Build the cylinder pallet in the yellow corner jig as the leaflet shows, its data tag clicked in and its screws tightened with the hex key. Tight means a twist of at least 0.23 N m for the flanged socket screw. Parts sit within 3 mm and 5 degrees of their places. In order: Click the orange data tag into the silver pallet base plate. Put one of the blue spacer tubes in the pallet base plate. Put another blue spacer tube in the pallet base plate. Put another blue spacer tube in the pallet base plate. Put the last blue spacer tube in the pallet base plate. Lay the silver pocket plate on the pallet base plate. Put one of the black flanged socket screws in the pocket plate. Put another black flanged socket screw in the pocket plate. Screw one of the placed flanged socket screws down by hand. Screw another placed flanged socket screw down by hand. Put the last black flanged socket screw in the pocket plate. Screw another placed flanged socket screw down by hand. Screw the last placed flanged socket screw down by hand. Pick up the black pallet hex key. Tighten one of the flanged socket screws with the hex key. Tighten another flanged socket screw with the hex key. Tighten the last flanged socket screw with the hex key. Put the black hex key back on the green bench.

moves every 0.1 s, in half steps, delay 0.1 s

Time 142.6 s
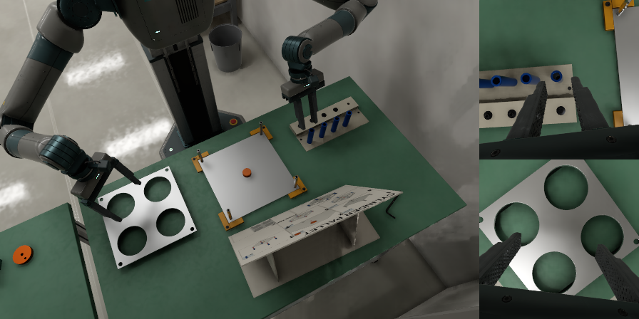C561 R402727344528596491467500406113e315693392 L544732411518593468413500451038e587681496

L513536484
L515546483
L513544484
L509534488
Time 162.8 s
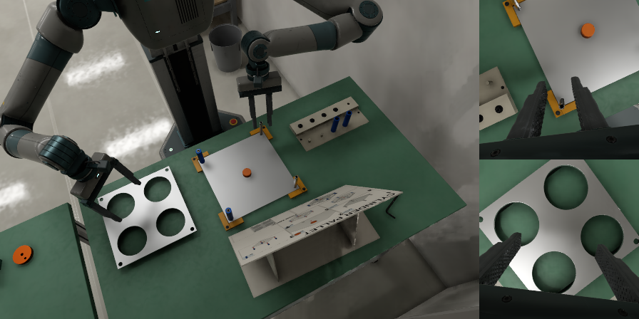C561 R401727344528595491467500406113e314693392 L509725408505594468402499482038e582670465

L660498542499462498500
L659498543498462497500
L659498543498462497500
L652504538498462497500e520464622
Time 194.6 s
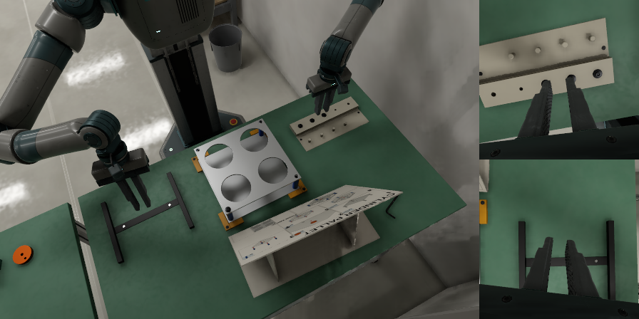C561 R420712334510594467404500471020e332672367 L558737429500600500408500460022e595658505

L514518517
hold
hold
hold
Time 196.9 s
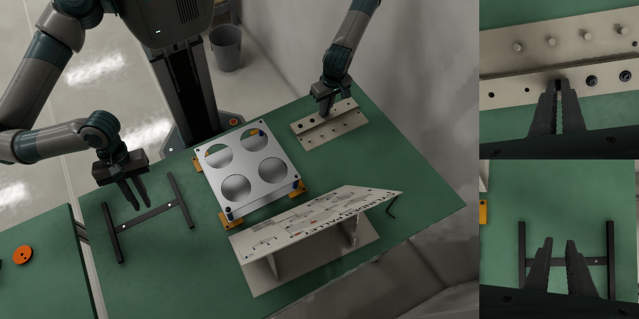C561 R420712334510594467404500471020e332672367 L562749433500600500410500456008e594661509

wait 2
L500478500
L498456501
L498422501e506466498
L490400500
L463390489500504500500
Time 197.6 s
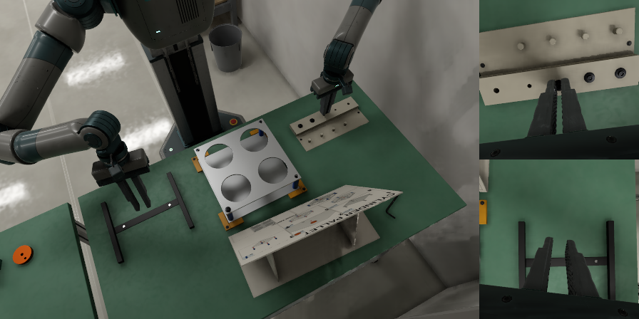C561 R420712334510594467404500471020e332672367 L562744433500600500410500456008e595659510

L430400476501510502500
L395432463503518500500
L374464454503524500500e486514373
L361490449502526499500
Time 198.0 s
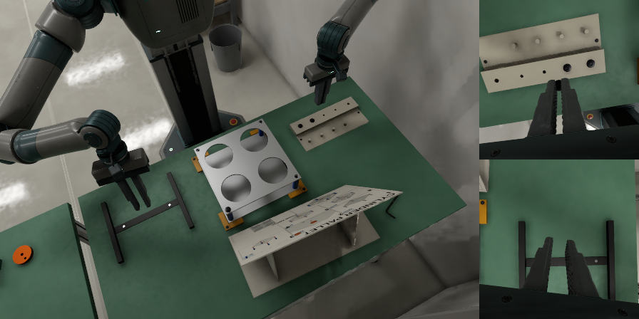C561 R420712334510594467404500471020e332672367 L552725429500600500408500461008e595655502

L356498450500528500500
L356500450498528501500
L355500452498528501500
L356500450498528501500e431522351
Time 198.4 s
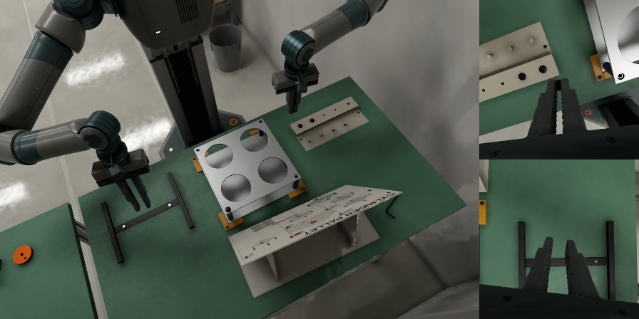C561 R420712334510594467404500471020e332672367 L527724420501600500403501477008e590660477

L356500450500528500500
L358500449500526500500
L356500450500526503500
L358498452500526503500
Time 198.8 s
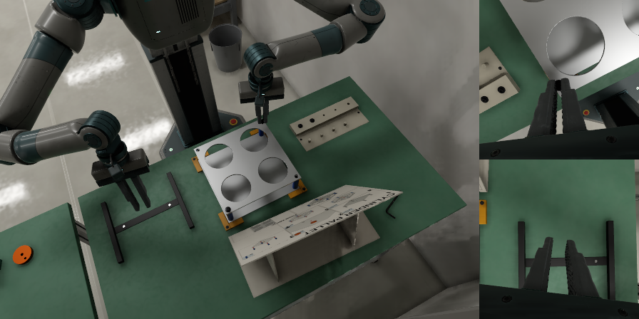C561 R419712334510594467404500471020e332672367 L502725411501600501400501494008e576664450

L358498452498528501500
L359500451498528501500
L360500452498528501500
L371500456498528501500
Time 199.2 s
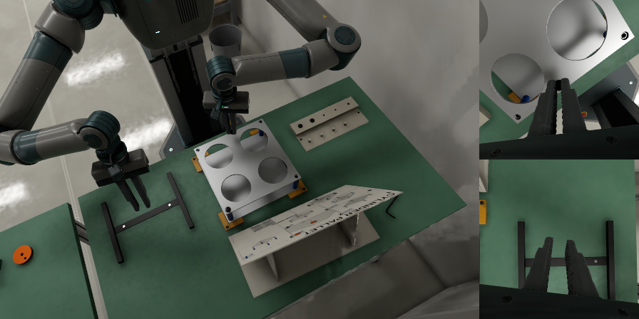C561 R419712334510594467404500471020e332672367 L477725401501600501401501510008e556666429

L385498461498526501500
L412498470498522501500
L437498478498518501500
L466498489
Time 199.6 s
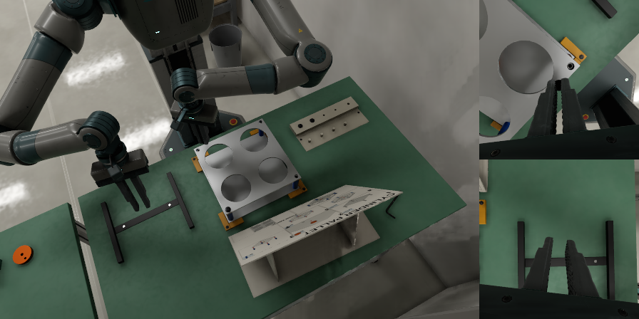C561 R419712334510594467404500471020e332672367 L457725394501600501403500525008e536666416

hold
L497498502498502501500
hold
hold
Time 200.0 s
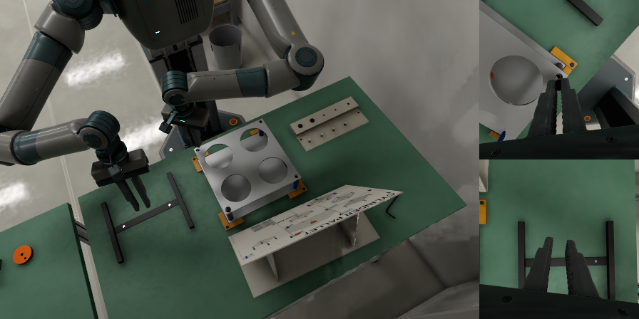C561 R419712334510594467404500471020e332672367 L451725392500600500405500531008e532666414

hold
hold
L502500503
L505500503
hold
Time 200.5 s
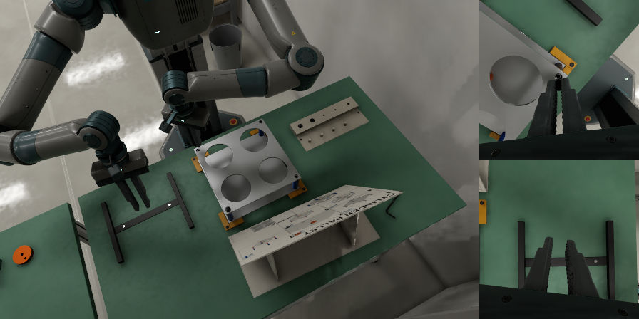C561 R419712334510594467404500471020e332672367 L451725392500600500405500531008e532666414

hold
hold
hold
L497508500
L498520497
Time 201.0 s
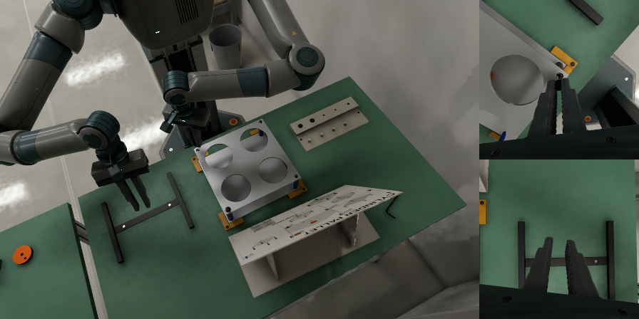C561 R419712334510594467404500471020e332672367 L452725392500600500405500531008e533666414

L498526497
L499524498
L500520500
L501518502
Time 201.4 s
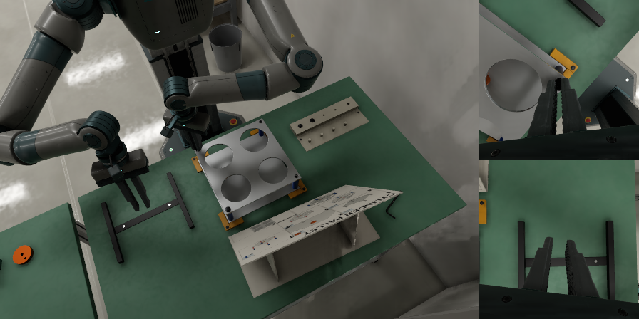C561 R419712334510594467404500471020e332672367 L451730391500600500405500531008e532668414

hold
hold
hold
L500500503500500500514
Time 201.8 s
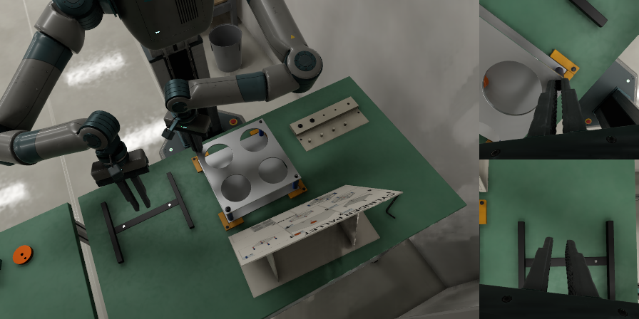C561 R419712334510594467404500471020e332672367 L451732391500600500405500531008e532670415

hold
hold
hold
L502494503
L507480505
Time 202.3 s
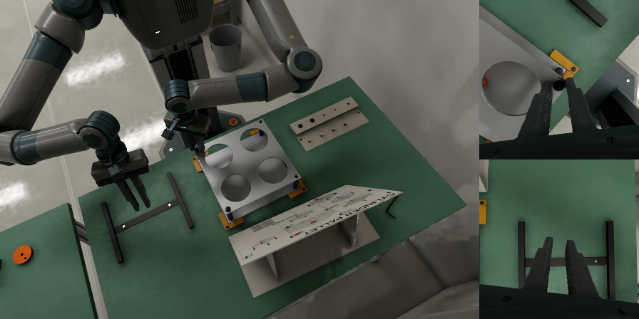C561 R419712334510594467404500471020e332672367 L451732391500600500405500531022e532670415

L519466508500498500500
L552466520500486500500
L588478535500472500500
L620492545500452500500
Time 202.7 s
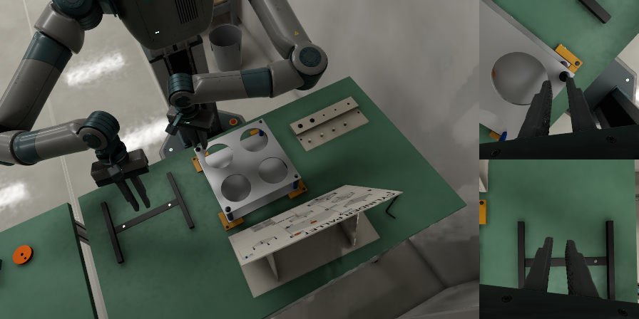C561 R419712334510594467404500471020e332672367 L456727393500600500404500527022e535668416

L638498552500438500500
L643502555500430500500e622504597
L646502556500428500500
L644504557500428500500
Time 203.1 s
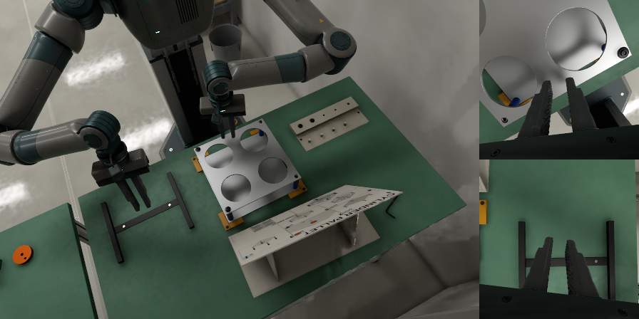C561 R420712334510594467404500471020e332672367 L480727401500600500401500490022e556669430

L646504556502428499500
L646502556502428499500
L646504556502428499500
L646504556502428499500e581482645
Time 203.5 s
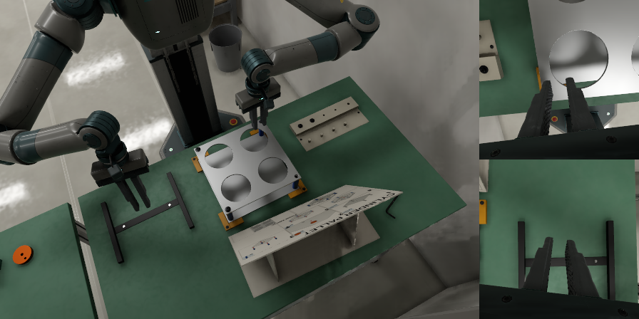C561 R419712334510594467404500471020e332672367 L506728411499600500415499448022e576669452

L646506556502428499500e570476646
L643516555500428500500e556476645
L638532552500426500500
L623550546500428500500
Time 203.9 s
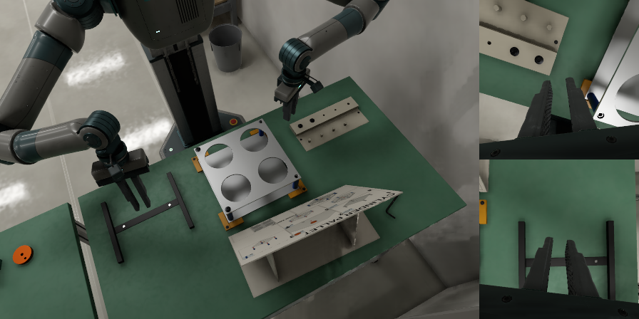C561 R419712334510594467404500471020e332672367 L531730420499600500446499416022e589665479

L602560539502430499500
L575556530500440497500
L549544520500452497500
L524524511499470498500
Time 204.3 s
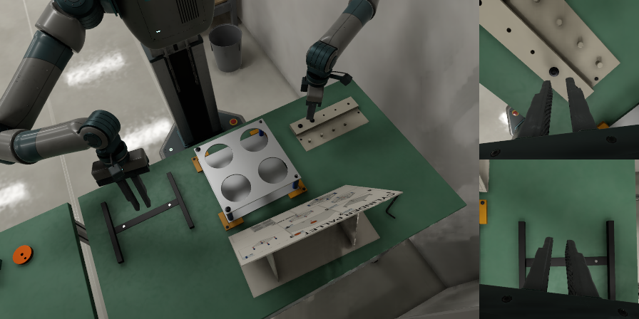C561 R420712334510594467404500471020e332672367 L549740427499600500484500401022e593665498

L511510504
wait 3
R498498501
hold
L496498501
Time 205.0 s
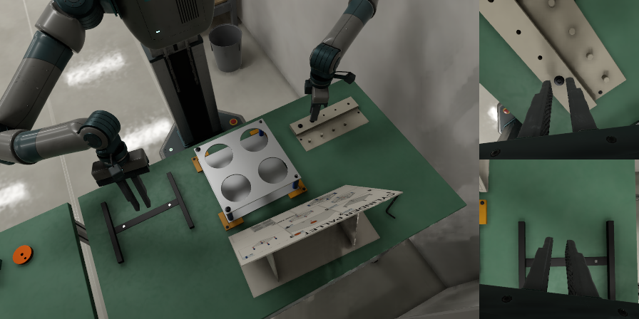C561 R420712334510594467404500471020e332672367 L551742427500600500493500400022e593666501

L494498499
hold
hold
hold
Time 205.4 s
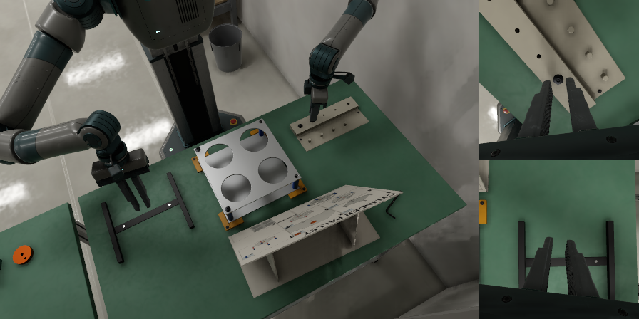C561 R419712334510594467404500471020e332672367 L550742427500600500493500400022e593666501

L502512503500500500494
L502526503
L501534504
L500530503
L500520503
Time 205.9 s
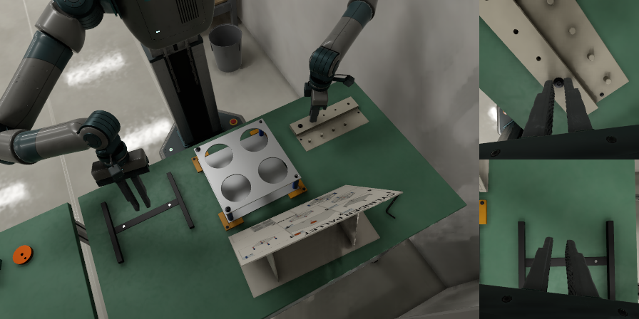C561 R419712334510594467404500471020e332672367 L551745427500600500493500400016e592668501

hold
hold
hold
L498498501500500500484
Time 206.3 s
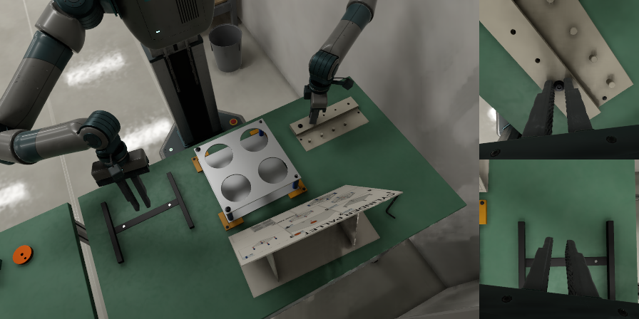C561 R419712334510594467404500471020e332672367 L551749427500600500493500400016e592669501

hold
hold
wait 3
R510500503499478508500 L500480503
R521504504500454516500 L498458501
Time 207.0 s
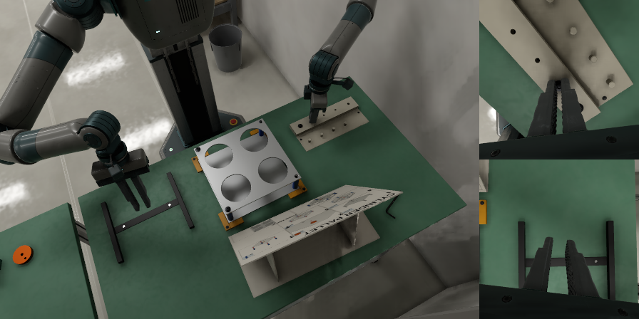C561 R419712334510594467404500471020e332672367 L551748427500600500493500400008e592669501

R532506505498422527500 L498426501
R538506506500402533500 L492404499e510458487
R548508506500388536500 L465392494
R558510505500384536500 L432398488
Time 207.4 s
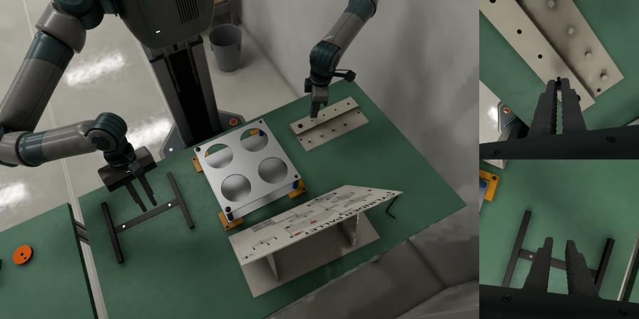C561 R423713334509595470419490442020e337670364 L551740427500600500493500400008e593665501

R568512505500382533500 L394430479
R573512506500380533500 L372464474
R576514506501380530500 L358490472502498499500
R579514506502380529500 L357498470e448536360
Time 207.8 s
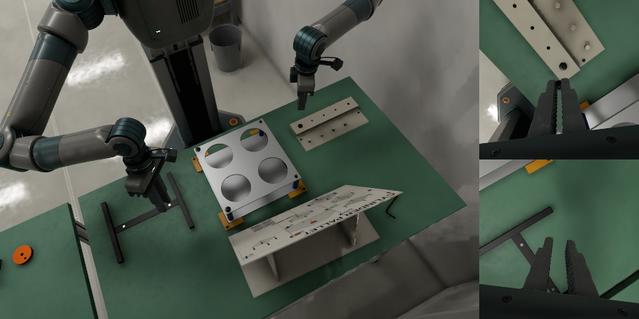C561 R436715335507597477489478403020e348667358 L535724424500600500493500400008e592663487

R580514508503380526500 L365500474500498500500
R582512507504378525500 L380500477
R583514508505378522500 L406502485
R585512507505378519500 L433500489
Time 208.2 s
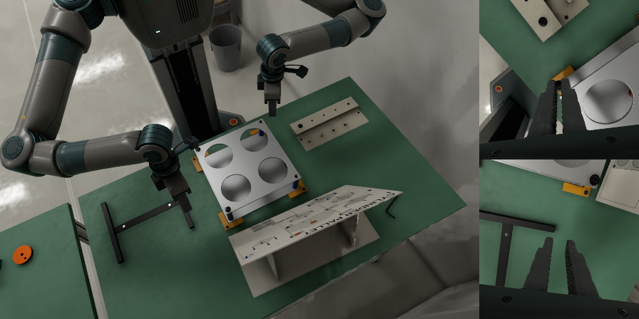C561 R450718336505599484561484422020e363664353 L511724418501600500494500400008e582669463

R580512508505378516500 L463500496
R577512508505378516500
R572510507506378513500
R567510508507378512500 L498498501
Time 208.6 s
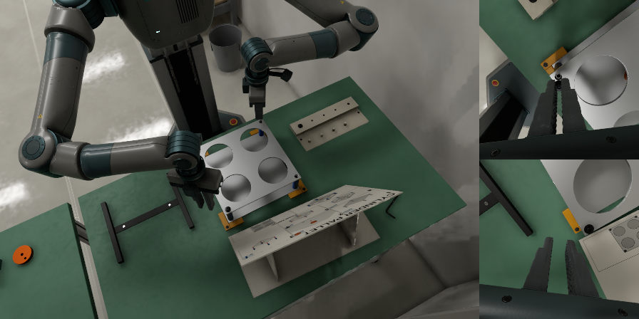C561 R464721336503599490599496484020e378661351 L503725417501600500494500400008e576672455

R552512505507376509500 L498498501
R536514507509380508500
R524516504507396505500
R517516505507418502500
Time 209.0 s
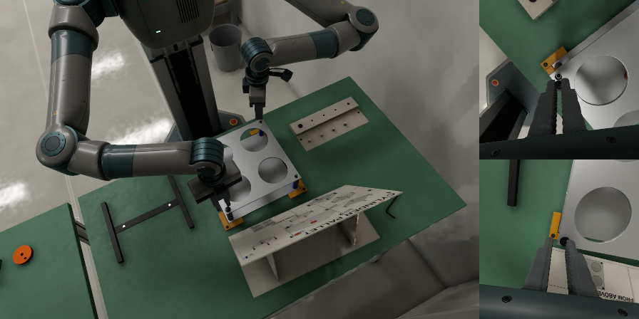C561 R474723337501600496588501548020e390658350 L503725417500600500494500400008e576672455

R511510504503450500500
R504504502500476500500
hold
hold
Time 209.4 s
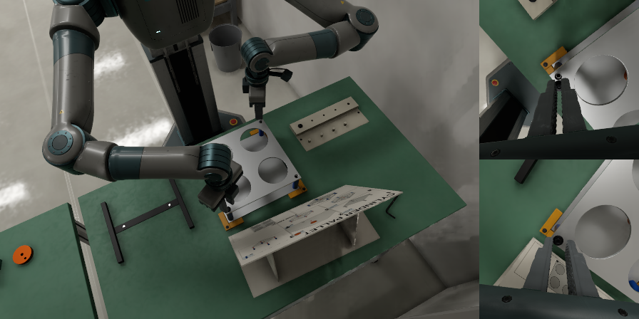C561 R477726338500600500557500582020e393658351 L503725417500600500494500400008e576672455

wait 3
R496498501
hold
hold
R498498501
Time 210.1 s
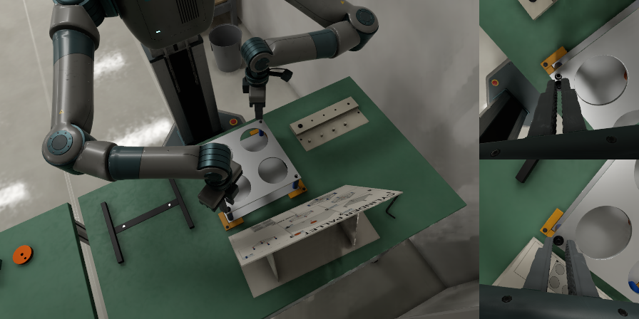C561 R477726338500600499556501583020e393658351 L503725417500600500494500400008e576672455

hold
hold
R498508501500500500496 L504510502
R498520501 L508520501
R498526501 L508526501
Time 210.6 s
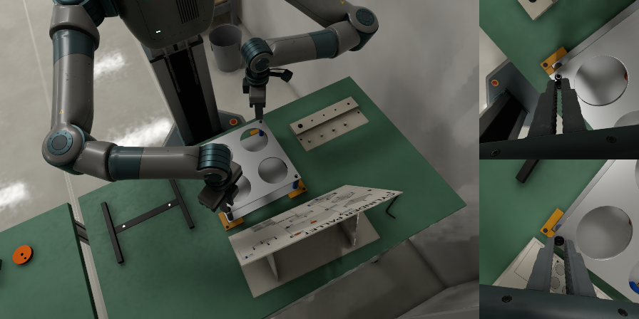C561 R477727337500600499556500583016e393658351 L503726417500600500494500400008e576672456

R498524501 L506524501
L501522502
L498520501
L498512501
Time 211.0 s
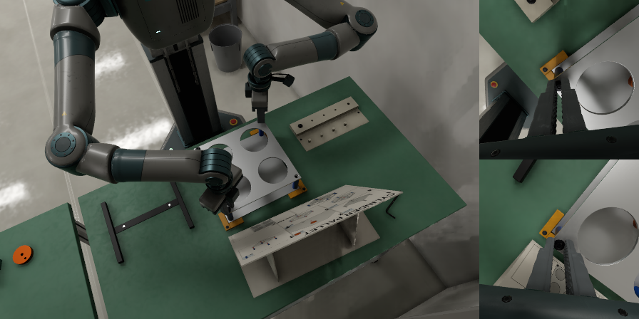C561 R477731337500600500556500583016e393660351 L504730417500600500494500400008e577675458

hold
R498498501500500500484
hold
hold
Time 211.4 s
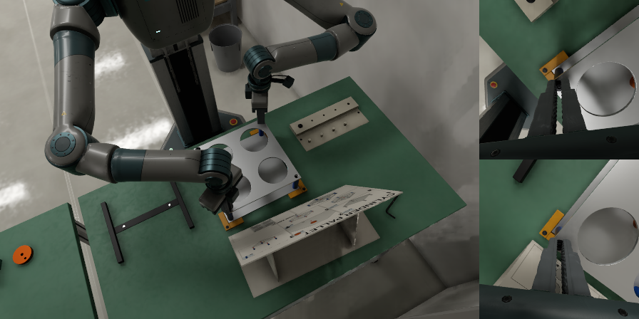C561 R477731337500600499556500583008e393660351 L504731417500600500494500400008e577676459

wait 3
R498500501500546500500 L498500501500546500500
R498500501500592500500 L498500501500592500500e508474494
R498500501500626500500 L498500501500626500500
R498500501500632500500 L498500501500634500500
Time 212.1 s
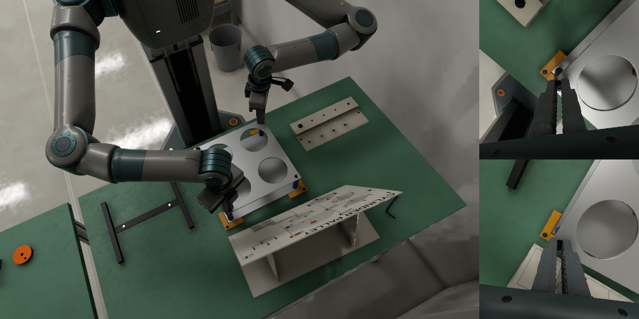C561 R477731337500600500567500574008e393661351 L504731417500600500480500402008e577674458

R498500501500634500500 L498500501500636500500
R498500501500634500500 L498500501500636500500e509466493
R498500501499636498500 L498500501500636500500
R498500501499636498500 L500500503500636500500
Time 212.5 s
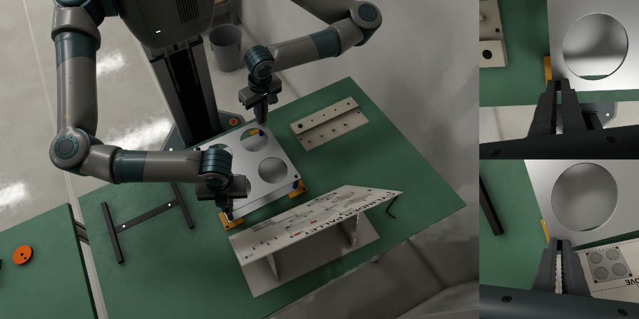C561 R477731337500600500600500492008e393664352 L504731417500600500410500456008e579668457

R498500501500634500500e505528509 L500500503500636500500
R498500501500634500500 L500500503500636500500
R498500501500634500500 L500500503500636500500e504468492
R498500501500636500500 L500500503500638500500
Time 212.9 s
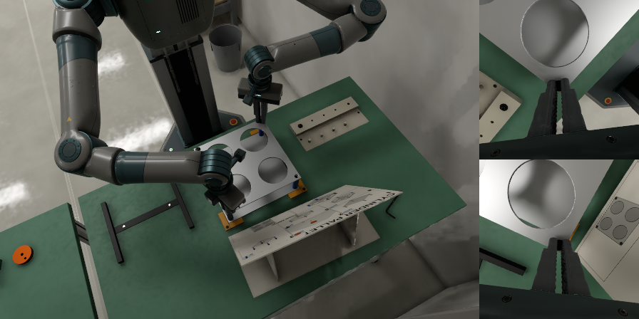C561 R477731337500600500562500421008e393668353 L504731417500600500407500537008e579663455

R497500502500636500500 L501500502500638500500
R497500502500636500500 L501500502499636498500
R497500502500634500500 L501500502499636498500e501468492
R497500502500634500500 L501500502499636498500
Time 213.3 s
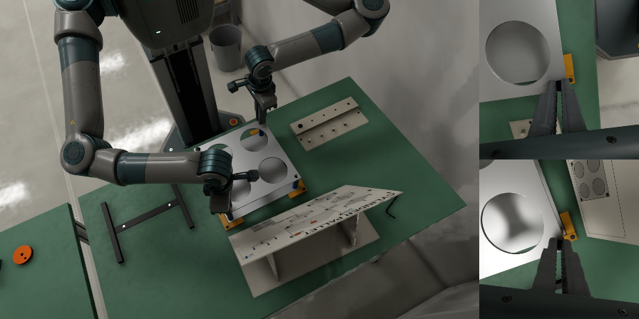C561 R477731337500600500484500401008e394673355 L504731417499600500466500594008e580658454

R497500502500634500500e514534514 L501500502500636497500
R498500501500634500500 L500500500500636497500
R498500501501636502500 L500500500500636497500
R500500503501636502500 L500500500500636500500
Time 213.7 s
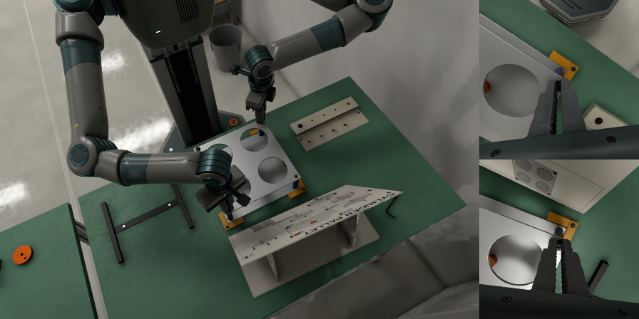C561 R477731337500600500417500445008e395678357 L504731417500600500547500588008e580653453

R500500503500636500500 L500500500500638500500e498472491
R500500503500634500500 L500500500500638500500
R500500503500634500500 L500500500499636498500
R500500503500634500500e523538523 L500500500499636498500e494472489
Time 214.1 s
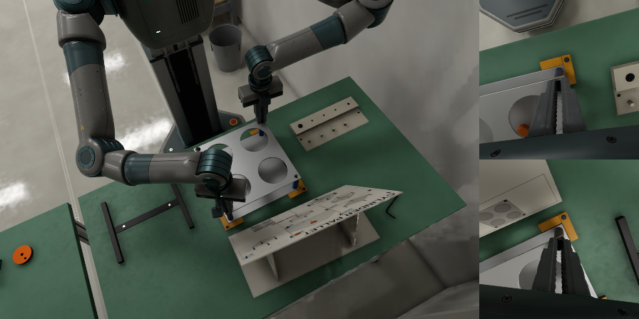C561 R477731337500600500403500525008e397683360 L504731417499600500597500524008e580648451

R500500503500634500500 L500500500499636498500
R500500503500628500500 L498500501499630498500
R500500503500590500500 L498500501499590498500
R500500503500546500514 L498500501500546500514
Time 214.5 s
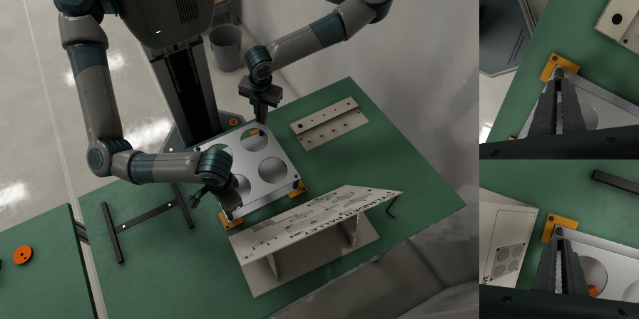C561 R477731337500600500443500582008e400690363 L504732417500600500588500453008e579643450

hold
hold
hold
hold
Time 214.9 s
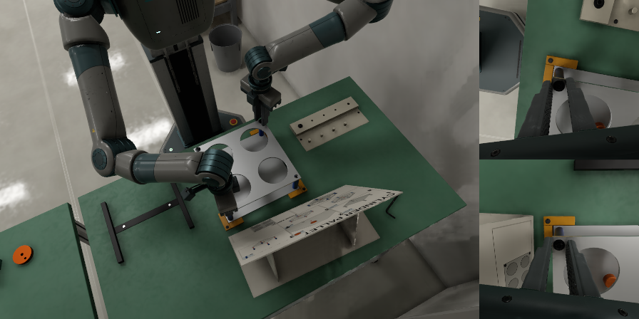C561 R477731337500600500470500596022e401692365 L505732417500600501571500429022e579642449

hold
hold
R500498500500454500500e482456474 L498500501500454500500
R500498500500408500500e462410449 L498500501500410500500
R497496500500376500500e459388441 L498498501500378500500
